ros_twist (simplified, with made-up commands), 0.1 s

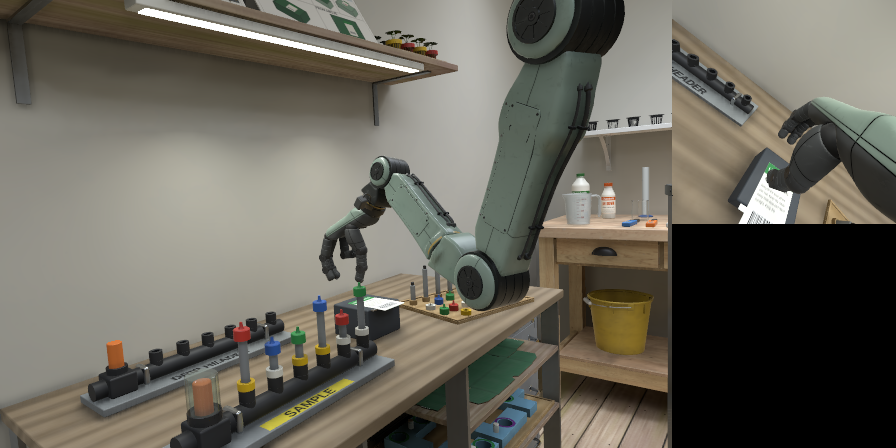R 545 -278 150, 0 1 -100, 96 -27 0, 58, tips 20 18 148, 31 94 150, 8 95 149, -13 48 80. Base. Camera 102 762 378, 40 -91 -10, -92 -40 -6

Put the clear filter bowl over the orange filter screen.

twist: {linear: {x: -0.126, y: -0.200, z: 0.005}, angular: {x: 0.00, y: 0.00, z: 0.00}}
gripper: {position: 0.058}
thumb: {thumb_x: 0.000, thumb_y: 0.000, thumb_z: 0.000}
index: {index_x: 0.000, index_y: 0.000, index_z: 0.000}
middle: {middle_x: 0.000, middle_y: 0.000, middle_z: 0.000}
ring: {ring_x: 0.000, ring_y: 0.000, ring_z: 0.000}
cmd_vel: {linear: {x: 0.000, y: 0.000}, angular: {z: 0.00}}
